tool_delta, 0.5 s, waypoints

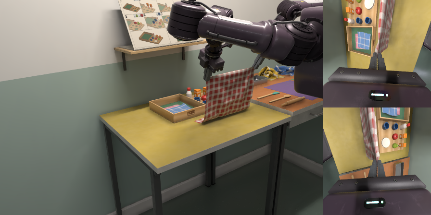R 444 297 1290, -35 89 31, -47 -45 76, 2. L 179 298 1129, -11 88 45, 46 45 -76, 2. Base. Camera 539, -2 35 94, 100 6 0

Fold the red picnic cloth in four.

R498455515508500501503 L497545515491500499503 B500500500
